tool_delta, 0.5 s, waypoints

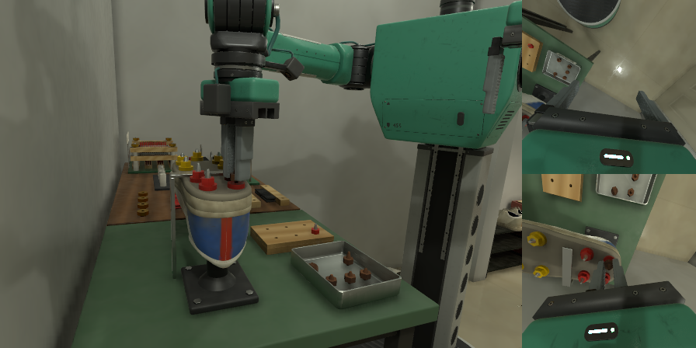R -31 92 442, 0 100 -1, 69 -1 -72, 15. L 348 -9 399, 0 100 0, 69 0 -72, 110. Camera 286, 1 21 98, 100 -4 0

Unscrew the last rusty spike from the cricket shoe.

R500500501500500455510 L500500500500499500500
